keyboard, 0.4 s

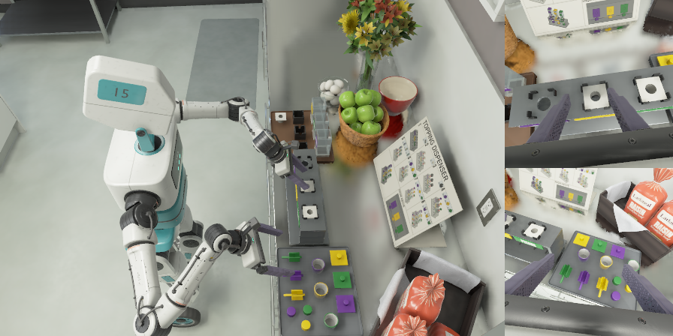R 53 1138 542, 71 69 15, 21 0 -98, 128. L 149 1215 883, 58 82 0, 1 0 -100, 70. Base. Camera 2283, -3 79 61, 100 4 0

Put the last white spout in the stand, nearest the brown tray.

L> a16 r4 w61
